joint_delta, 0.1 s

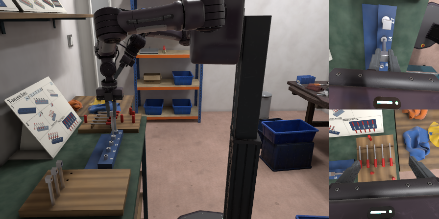R joints 39 59 -41 114 -67 -38 109, 544 -235 274, 56 10 -82, 18 -98 0, 110. L joints 85 16 -109 83 -69 -3 77, 482 49 153, 0 0 -100, -98 -17 0, 16. Torso joints 916. Base. Camera 71 1086 568, 15 -93 -34, -99 -16 -1

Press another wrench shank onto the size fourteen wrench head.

L500500500499500501499484 B500500500
